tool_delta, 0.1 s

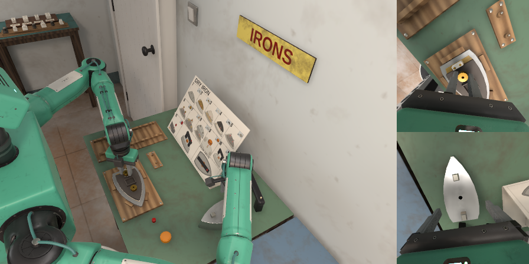R 151 864 589, 0 100 1, -41 -1 91, 110. L -256 888 738, 1 100 2, 98 0 -20, 24. Base. Camera 936, 3 67 74, 100 -4 0

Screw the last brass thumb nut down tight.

R500500500500500500500 L500500500501500538492 B500500500
